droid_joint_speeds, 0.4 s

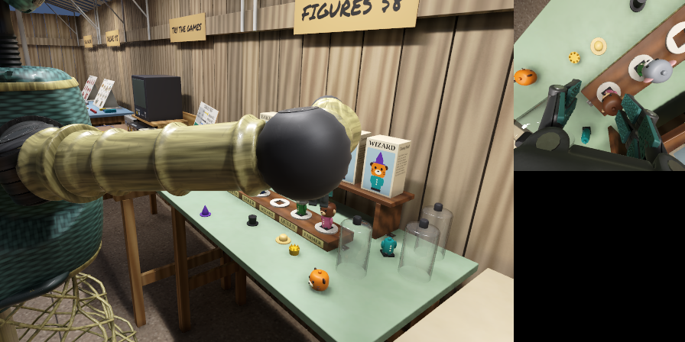R joints 109 59 74 108 99 87 -80, 713 -322 146, 1 0 -100, 80 60 1, 70. Torso joints 541. Base. Camera 94 -955 505, 51 80 -32, 85 -53 2

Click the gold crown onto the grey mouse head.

[-0.04, 0.30, -0.04, 0.44, -0.12, -0.04, 0.89, 0.38, 0.009, 0.000, 0.000, 0.000]
